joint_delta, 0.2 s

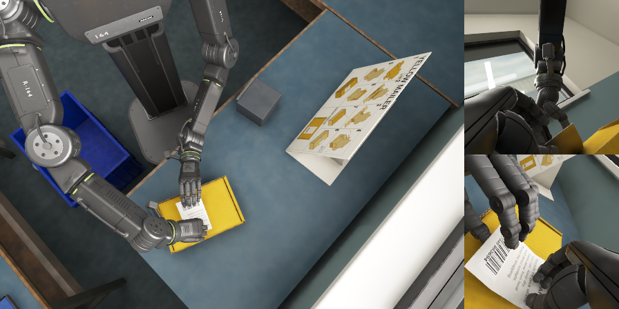R joints 70 12 -95 38 118 -49 -67, 627 -61 91, 1 -5 -100, 25 97 -4, 15, tips 13 26 105, 17 52 105, 3 54 105, -11 53 102, -23 55 92. L joints 16 8 -52 73 -117 -35 135, 555 -46 120, 85 -33 -41, -38 15 -91, 26, tips 11 -18 104, 18 -57 105, 3 -56 105, -11 -57 102, -23 -59 92. Torso joints 824. Base. Camera 704 26 1045, -24 11 -96, 41 91 1

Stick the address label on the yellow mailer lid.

R498497499495499501498502t500500500i501505501m500501500l500500500 L484506504524504503485497t500497500i500499500m500500500r500500500l500500500
